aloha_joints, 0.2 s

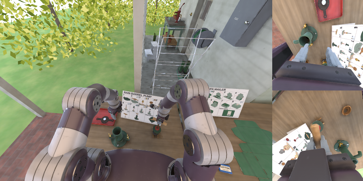R joints -8 23 33 104 -1 19 121, 393 -144 241, 0 0 -100, -92 38 0, 23. L joints -1 -8 68 81 0 39 -113, 392 184 301, 0 0 -100, 91 -41 0, 60. Torso joints 822. Base. Camera 22 7 959, 69 6 -72, 9 -100 0
[-0.017, -0.142, 1.180, 1.422, -0.004, 0.676, -1.975, 0.63, -0.136, 0.404, 0.582, 1.822, -0.009, 0.333, 2.110, 0.24, 0.822, 0.000, 0.000, 0.000]

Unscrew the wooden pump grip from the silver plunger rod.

[-0.017, -0.142, 1.180, 1.422, -0.004, 0.676, -1.975, 0.63, -0.137, 0.403, 0.582, 1.823, -0.010, 0.333, 1.648, 0.00, 0.822, 0.000, 0.000, 0.000]
